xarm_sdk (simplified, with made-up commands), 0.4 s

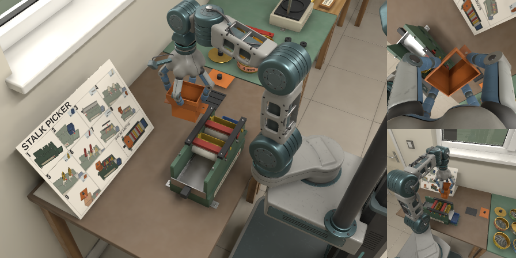R 484 72 266, 0 0 -100, 11 -99 0, 70, tips 0 -44 156, 57 0 157, 0 45 156, -56 0 157. Camera 43 846 1115, 31 -58 -75, -88 -47 0
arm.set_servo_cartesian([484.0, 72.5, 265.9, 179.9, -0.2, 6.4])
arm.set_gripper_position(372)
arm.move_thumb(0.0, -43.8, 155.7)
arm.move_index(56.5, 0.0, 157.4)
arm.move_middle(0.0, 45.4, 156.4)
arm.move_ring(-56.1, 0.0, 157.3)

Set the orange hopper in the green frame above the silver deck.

arm.set_servo_cartesian([419.7, 154.7, 276.0, 180.0, 0.0, 3.0])
arm.set_gripper_position(293)
arm.move_thumb(0.0, -31.0, 152.6)
arm.move_index(22.6, 0.0, 149.3)
arm.move_middle(0.0, 20.0, 148.4)
arm.move_ring(-22.3, 0.0, 149.3)
